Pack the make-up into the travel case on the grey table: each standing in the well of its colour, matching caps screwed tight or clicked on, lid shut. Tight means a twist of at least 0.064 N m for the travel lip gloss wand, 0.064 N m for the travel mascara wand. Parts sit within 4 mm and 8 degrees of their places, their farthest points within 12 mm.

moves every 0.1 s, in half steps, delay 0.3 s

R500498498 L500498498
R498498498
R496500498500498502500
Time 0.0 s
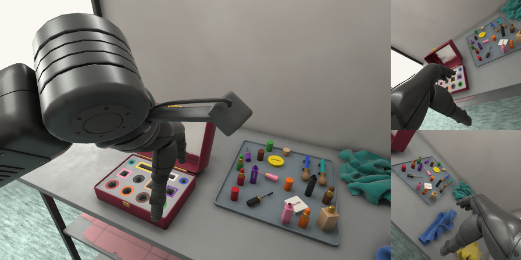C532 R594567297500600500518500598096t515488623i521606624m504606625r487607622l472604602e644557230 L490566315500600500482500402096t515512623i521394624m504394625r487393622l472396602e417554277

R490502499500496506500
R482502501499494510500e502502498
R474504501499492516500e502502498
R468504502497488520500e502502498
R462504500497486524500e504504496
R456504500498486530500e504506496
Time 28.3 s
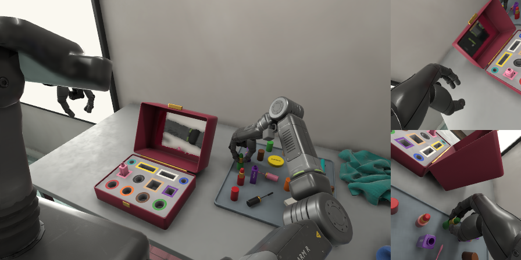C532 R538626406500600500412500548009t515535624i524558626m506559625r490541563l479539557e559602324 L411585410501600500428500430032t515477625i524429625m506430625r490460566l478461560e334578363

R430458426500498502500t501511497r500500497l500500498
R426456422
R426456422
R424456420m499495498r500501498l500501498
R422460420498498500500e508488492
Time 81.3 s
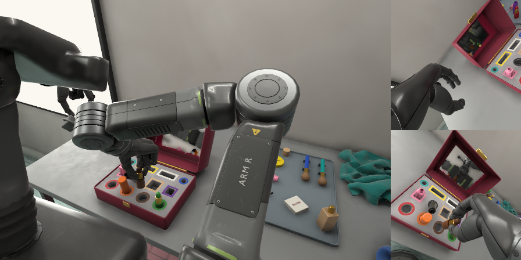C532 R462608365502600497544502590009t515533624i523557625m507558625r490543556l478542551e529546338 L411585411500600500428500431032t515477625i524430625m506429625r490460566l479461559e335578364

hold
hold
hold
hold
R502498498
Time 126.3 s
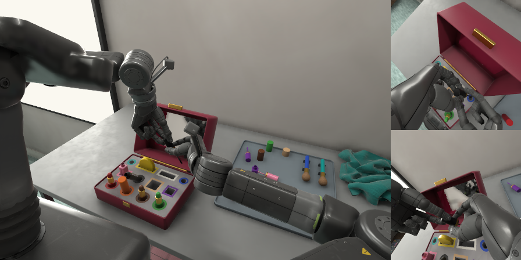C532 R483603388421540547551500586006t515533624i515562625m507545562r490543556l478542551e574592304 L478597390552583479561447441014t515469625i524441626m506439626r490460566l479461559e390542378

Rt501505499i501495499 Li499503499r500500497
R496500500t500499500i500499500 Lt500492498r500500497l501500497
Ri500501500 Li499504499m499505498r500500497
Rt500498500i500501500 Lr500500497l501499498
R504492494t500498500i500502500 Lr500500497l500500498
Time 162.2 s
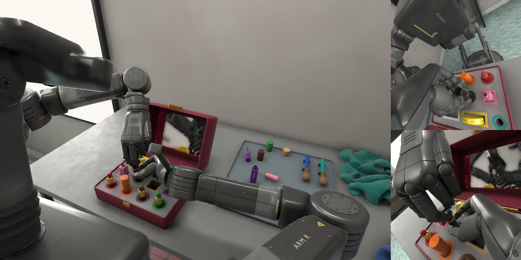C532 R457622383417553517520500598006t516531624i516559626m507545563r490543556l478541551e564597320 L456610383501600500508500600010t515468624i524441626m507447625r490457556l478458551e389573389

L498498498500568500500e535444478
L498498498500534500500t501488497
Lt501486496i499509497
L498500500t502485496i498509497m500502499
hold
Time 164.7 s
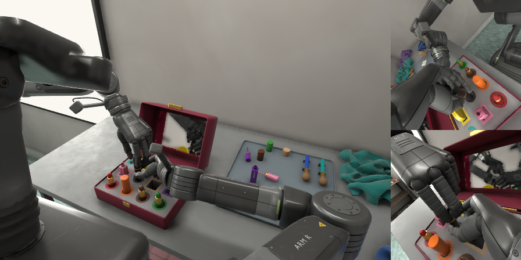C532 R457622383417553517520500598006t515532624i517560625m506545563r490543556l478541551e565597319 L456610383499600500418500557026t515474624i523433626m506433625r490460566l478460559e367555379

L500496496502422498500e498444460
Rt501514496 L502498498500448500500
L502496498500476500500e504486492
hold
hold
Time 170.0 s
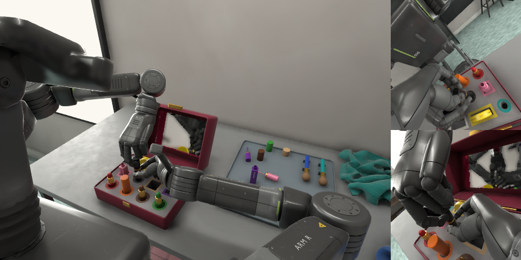C532 R458622383417553517520500598006t518531625i517557625m506545563r490543556l478541551e565597319 L456610383500600500540500592008t520465624i524442626m505441624r490457556l478458551e396563387

Rt499532486i505473486
Rt499529488i504475488 Lt494477490i497512495m500512494
R498498498t499514496i502489496 L498500498t495489496i499506498m500506498
Rt501500500i500501500 L498502498t501500500i501500500m499500500
R496498498t501500500 Lt500501500i500499500m500499500
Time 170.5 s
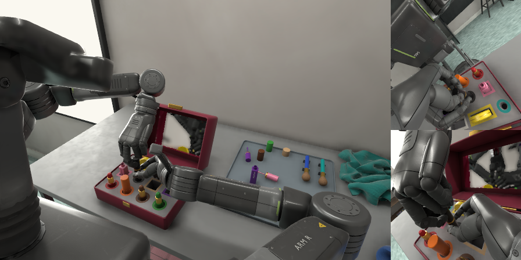C532 R458622383417553518520500598006t518531625i516557625m506545563r490543556l478541551e565597319 L456610383500600500540500592008t518465624i524444625m505440625r490457556l478458551e396563387

Rt500499499i500502500 Lt499502500i500498500m500498500
R508492496t500499499i500502500 L500486498t498502500i499498500m500498500
R524482493t500497500i500503500 L500468498500500500500t499504500i500496500m500496500
R542472490500500498500t499492500i500510500m500498503r500498504l500499504e530458466 L506450496498494498500t498507500i500490500m501491500r500502504l500500503
R555466487500498496500t498489500i499515500m500499503l500499503 L514440491494484498500t498506500i500492500m501494500r500501504l500501503
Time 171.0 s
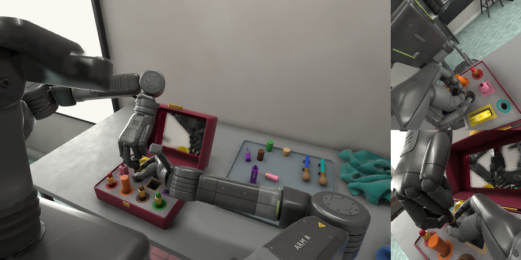C532 R457622383417553517520500598009t518528625i516560625m506545563r490543556l478541551e564597320 L456611383500600500540500591012t519467624i524442626m504438625r490457556l478458551e396563387

R571466486501494488500t498486500i499517500m500499507r500498507l501498506 L521432489490476497500t498504500m501498500r500502507l501502506
R587468485503488480500t498488500i499514500m500500506r500500504l501500503 L527428487488470495500t498502500m501501500l500501503e508474492
R595468487503484474500m500500506r500500504l500500503 L531426484488466493500r500500503l500500503e506474492
R595468487503484474500i500504500m500500504l500500502 L531426484488466493500r500500502l500500502e502474492
R595470487503486472500m500500503r500500502 L529428484488468493500r500500502
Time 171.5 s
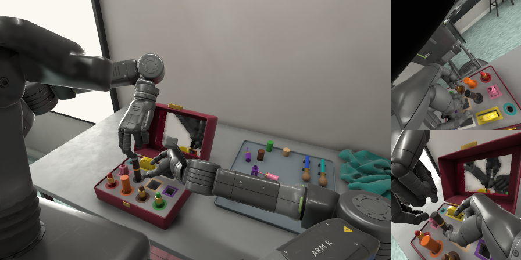C532 R469616381419556516518499598028t516517625i515575625m507544567r490541560l478540555e572587310 L459599382501600496531503595027t516474624i524432626m505431625r490459560l478460555e397559386

R593474487503486472500r500500502 L527432485488468493500
R591474487503484472500l501500501 L529432484488466493500r500500502l501500501
R595480485503482472500r500499501 L529434484486466493500e500510504
R597486481502482470500 L529438482486466493500l500501501e502526508
R599494483502482468500 L529446484485464491500l500501501e501528512
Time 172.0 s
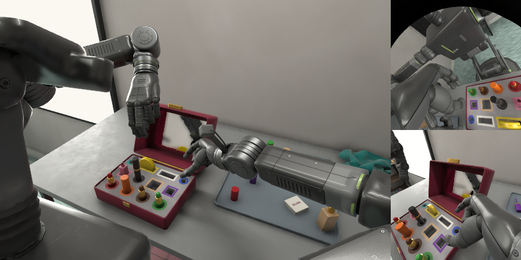C532 R495610377432573508505493600040t515509625i515584625m506544574r490541565l478540558e577564290 L467580378510599487503513599028t515475624i524432626m506432625r490459565l478460558e398553384

R597500483504482468500 L529450484487464491500e496520508
R597510483504482470500 L529460482486466493500e494520506
R599518483502482470500 L529468482486466493500e490520507
R597522485502484470500 L529474482486466493500e486522507
R595530485502484470500 L529484482486464493500e484528509
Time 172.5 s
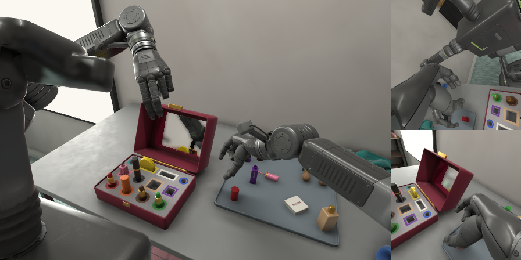C532 R522608373453588502488492599040t515509625i515584625m506544574r490540566l479540559e580569277 L476565374522595480473526593028t515475624i524432626m506432625r490459566l479461560e397556385

R593534487504484470500 L529488482485464491500e482532509
R589536485503484472500 L529496482487464491500e482536509
R587536485503486474500 L527504481487464491500e482534509
R579532486503486476500 L529512480486464493500e476526505
R565528489503488478500 L529518482486464493500e472514501
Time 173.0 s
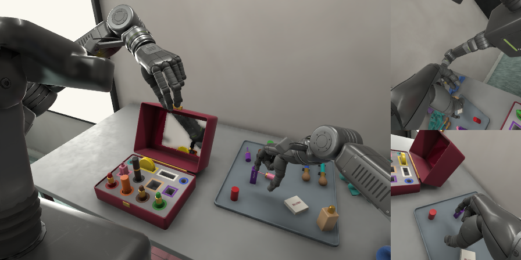C532 R549615370477597499472494596040t515509625i515584625m506544574r490540566l479540559e581573271 L486559369535591477448539576028t515475624i524432626m506432625r490459566l479461560e394562387

R552520491503492482500 L529520482488464493500e468502498
R538514492501494488500 L529524480487464491500
R520506495500496492500 L529524480485466491500
R508502498 L529522482486468493500
L525520485488470493500
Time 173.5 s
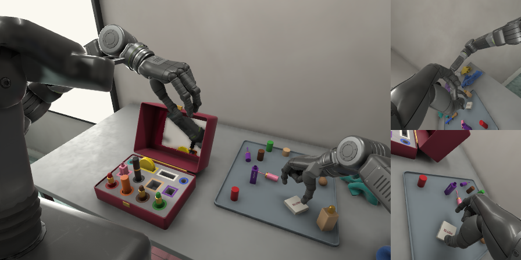C532 R569624367497600500460499592040t515509625i515584625m506544574r490540566l479540559e581575268 L494563365547586480430551550028t515475624i524432626m506432625r490459566l479461560e387567388

L521516485492474494500
L515512487494478494500
L511508489494484496500e495456486
L506504494e497472490
L500500498498496498500
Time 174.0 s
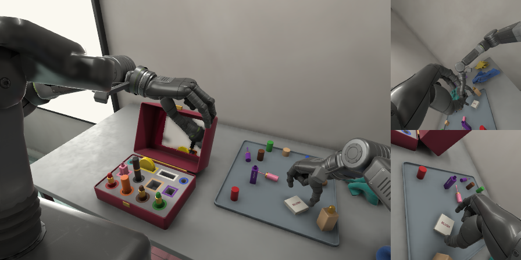C532 R573626366500600500459500591040t515509625i515584625m506544574r490540566l479540559e581576268 L502569361557581485423559524028t515475624i524432626m506432625r490459566l479461560e382562386

L498498498
hold
hold
hold
hold
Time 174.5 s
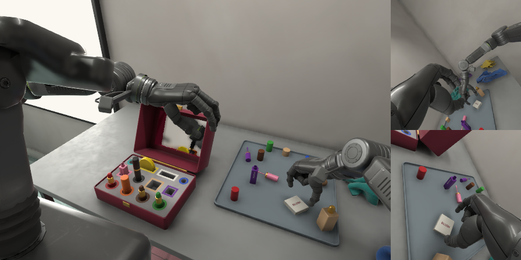C532 R573625366500600500459500591040t515509625i515584625m506544574r490540566l479540559e581576268 L505570360560579487423562516028t515475624i524432626m506432625r490459566l479461560e380555384

R496496498
R496494498 L496496500
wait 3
R498512500
R498526500
R498538498
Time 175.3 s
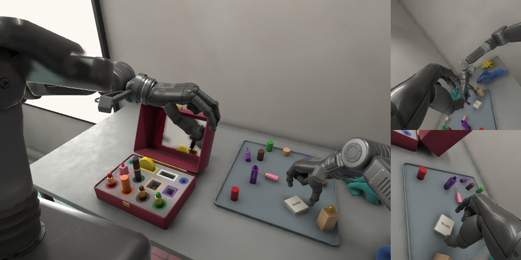C532 R572625366500600500459500591040t515509625i515584625m506544574r490540566l479540559e581576268 L504570360560579487423562516028t515475624i524432626m506432625r490459566l479461560e380555384

R498538498
R498534498
R496524498
R496512498
R498502500
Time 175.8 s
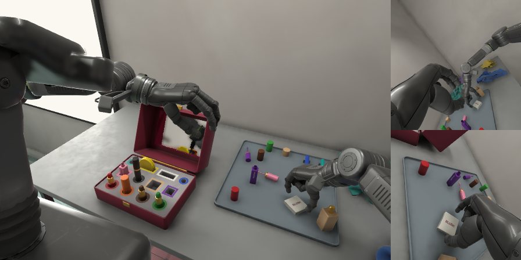C532 R572632366500600500459500591040t515509625i515584625m506544574r490540566l479540559e582577268 L505570360560579487423562516028t515475624i524432626m506432625r490459566l479461560e380556384

hold
hold
hold
R498498498t500504500i500495500
hold
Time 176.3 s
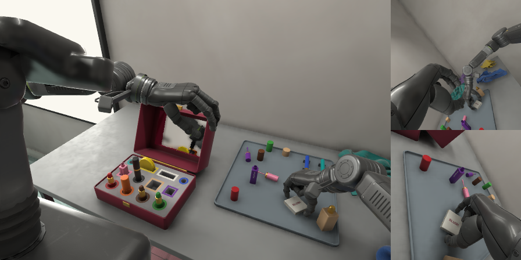C532 R572636366500600500459500591040t515509625i515584625m506544574r490540566l479540559e582578268 L504570360560579487423562516028t515475624i524432626m506432625r490459566l479461560e380555384

Ri500495500
Rt500503500i500495500
Rt500503500i500495500
Rt500504500i500495500
Rt500504500i500498500
Ri500497500
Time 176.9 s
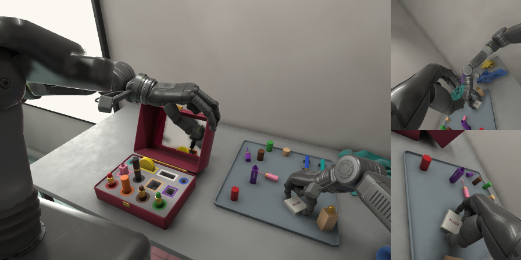C532 R572636366500600500459500591032t515514625i515577625m506544574r490540566l479540559e582578268 L504570360560579487423562516028t515475624i524432626m506432625r490459566l479461560e380555384

Rt501508499i501492499m500500498r500500498l500500499
Rt501511498i502488498m500500497r500500497l500500497
Rm500500497
R496488500t500512498i501487497m500500497r500500497l501500498 L496488498t500499500i500501500
R496472500i501487498m500500497r500500497l501501498 L496472498t500495499i500503499m500502499r500500498l500500499
R492456504500502506500m500500497l500500498 L494458498502498504500t500499500i500501500m501500500r500501500
R485450513497506516500t501513498i501488498m500500497r500500497l500500498 L488450501507494510500t500496500i500502500m500502500r500500499
R477450523493508524500m500500497l500500498 L482454503513488515500t500493498i499504499m500504499r500500497l501499498
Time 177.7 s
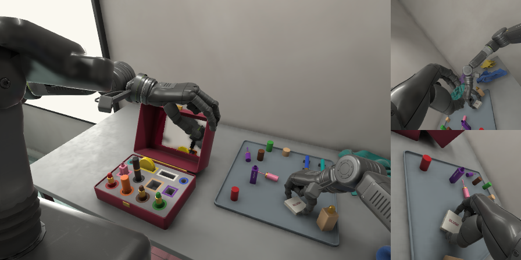C532 R572636366500600500459500591028t515516624i516574625m507544570r491540563l479540556e582578268 L504569360560579487423562516028t515475624i524432626m506432625r490459566l479461560e380555384

R472452532490510531500m500500497r500500497l500501498e498482542 L478468505517484521500t500501500i499500500m499500500r500500501l501500501
R468454534490512535500e496480546 L474480507519480523500i500498501m500499501r500500501e492424454
R468452536490512537500m500501498r499501498l500501498 L472486509521478525500i501497501e493426450
R468452536490512537500 L474490509521478525500t500502501e500434452
R466456534490512537500 L479498513523480525500e510446457
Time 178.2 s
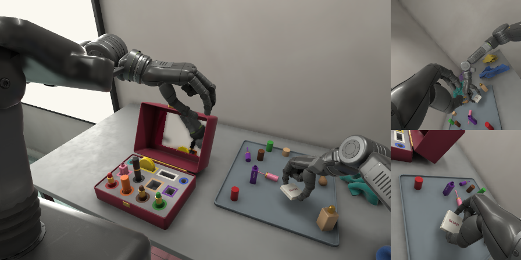C532 R568625370484599496464498593028t515516624i515574625m507544566r491540559l479540553e581575274 L501559361552585498416552514018t515468623i523436625m506435624r490460564l479461558e380545378

R466456536492512536500m500501499r500502499 L501510522523484517500
R468456534492512536500 L532528532524494507500
R468458534490512537500 L560546539518504493500
R468458534490512537500 L576554540511514479500
R469462530492510532500e495514528 L582554538501516472500e552548543
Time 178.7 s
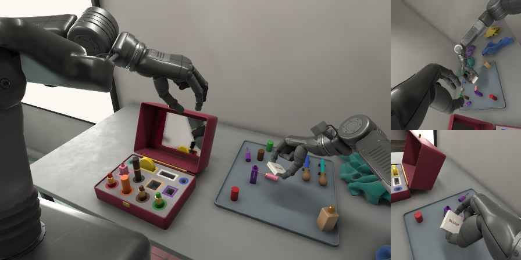C532 R558613380452587491475496597029t515516624i515574625m507545563r490541557l478541551e580573284 L496559366532592523405532506025t515473624i524433626m506433626r490460566l479461560e380529367

R473466523493508526500e497520524 L582552538492514470500e558554543
R479472517495506520500e497520518 L582548540483506473500
R487480511497506514500e499516514 L576540544475496477500
R490488507497504510500 L568534543471488481500
R492492502 L558528541469484484500
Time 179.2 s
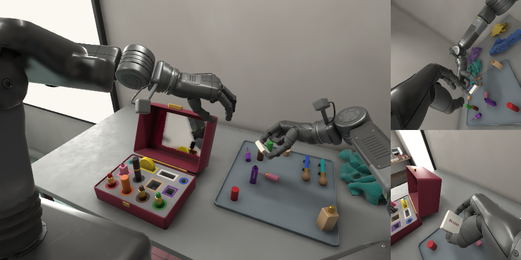C532 R550602388428569490485499599029t515516624i515574625m507546563r490542556l478541551e579575292 L516572377548584525412545516025t515473624i524433626m506433626r490460566l479461560e394537375

L546528534473486487500
L531538524482488491500
L517542513490492495500
L506536506
L500522500498500498500
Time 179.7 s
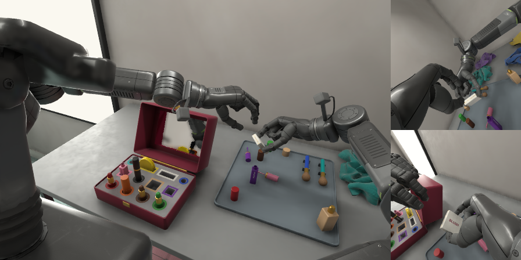C532 R548600390422562491488500599029t515516624i515574625m507546563r490542556l478541551e578577294 L534582387559580509420560496025t515473624i524433626m506433626r490460566l479461560e408551382

hold
hold
hold
hold
L504508500500498496500
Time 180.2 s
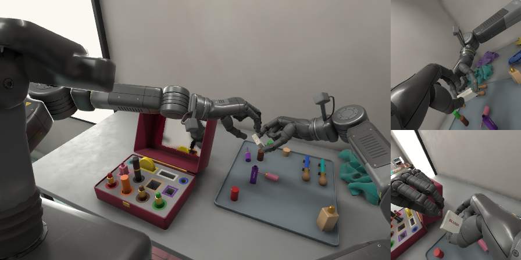C532 R548600390422562491488500599029t515516624i515574625m507546563r490542556l478541551e578577294 L537590389561579507422561490025t515473624i524433626m506433626r490460566l479461560e410562385

L512520499500498494500
L520528499
L522526499500500498500
L518522499
L512516499
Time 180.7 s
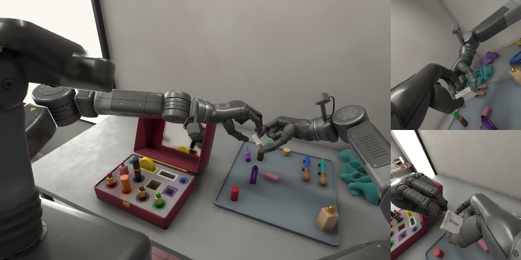C532 R548600390422562491488500599029t515516624i515574625m507546563r490542556l478541551e578577294 L539593389563578507423563489025t515473624i524433626m506433626r490460566l479461560e411568387

L506508500
hold
hold
hold
L498498498t500495500i500506500m500506500
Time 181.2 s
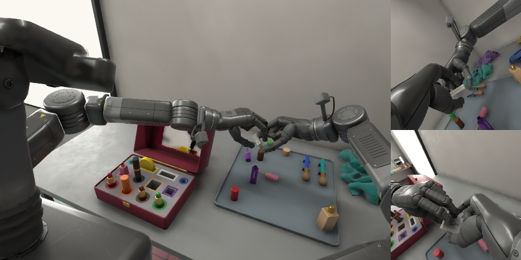C532 R548600390422562491488500599029t515516624i515574625m507546563r490542556l478541551e578577294 L543598389563577507423563489025t515473624i524433626m506433626r490460566l479461560e416573387

L500500500
Rt502512499r500501500 Lt500495500i500506500m500506500
Lt500495500i500506500m500506500
Lt500496500i500506500m500506500
Lt500495500i500507500m500506500
Lt500496499i499503499m500502499l500500499
Lt501491497i498504498m500503498r500500498l500500498
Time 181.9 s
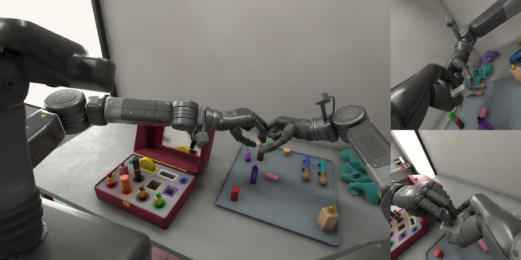C532 R548600390422562491488500599029t515516624i515574625m507546563r490543556l478541551e578577294 L544598389563577507423563489012t515467625i524440626m506440626r490460566l479461560e416574386

Lt501487495i498505497m499504496r500500497l500500497
Lr500500497l501500497
Lt501487496i499508497m499507497r500500497
Rt500506499i500494499 Lr500500497l501499497
R496498498t499500500i499500500 Lr500500497
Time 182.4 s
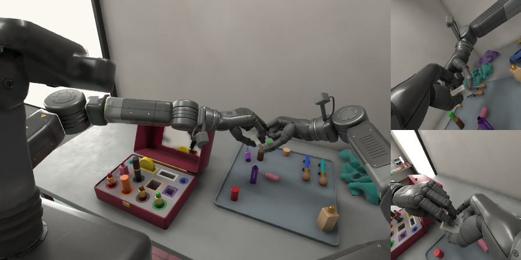C532 R548600390422562491488500599029t516516625i515574625m507546563r490543556l478541551e578577294 L544598389563577507423563489009t515466624i524442626m506442626r490460564l479461558e416574386

Rt500499500i500501500
Rt500499500i500502500 Lr500499497l500500498
R504494500t501498500i501502500e498510506
R514484501t500497500i500502500e497510510
R526476501t500493500i500508500m500499504r500498503l500500502 Lr499499498l500499499
